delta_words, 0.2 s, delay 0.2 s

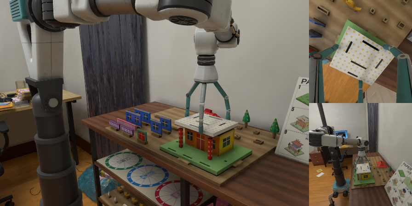R 171 302 847, 0 100 1, 65 1 -76, 162, tips 0 -86 200, 75 44 200, -77 45 200. Base. Camera 432, -1 26 97, 100 4 0

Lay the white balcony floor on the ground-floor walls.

R down 8 tipaway 0 close 15t499506501i485495503m517494504 B500500500
